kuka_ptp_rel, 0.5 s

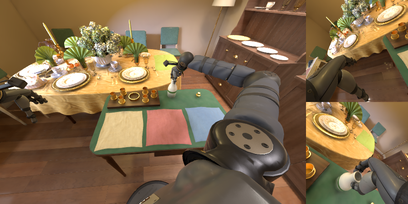R joints 79 85 -78 96 -119 65 -129, 521 -557 943, 0 0 -100, 83 -56 0, 26, tips 15 25 124, 23 66 125, 5 66 125, -10 40 61, -21 40 55. L joints -55 147 51 90 96 -43 41, 641 160 1023, 0 0 -100, -97 26 0, 96, tips 15 12 123, 21 -106 124, 4 -106 125, -13 -107 122, -28 -104 102. Torso joints 643. Base. Head -38 45. Camera 114 -50 1357, 56 -43 -71, -61 -79 0

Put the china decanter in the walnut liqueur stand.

R: PTP_REL {A1 1.64, A2 0.03, A3 1.82, A4 0.16, A5 1.12, A6 3.06, A7 -1.59}
R: GRIP(11.3)
R: SET_ring({ring_x 0.1, ring_y 1.2, ring_z -3.0})
R: SET_little({little_x -0.5, little_y 1.5, little_z -2.5})
L: PTP_REL {A1 0.07, A2 -0.13, A3 -0.03, A4 0.15, A5 -0.06, A6 0.03, A7 0.03}
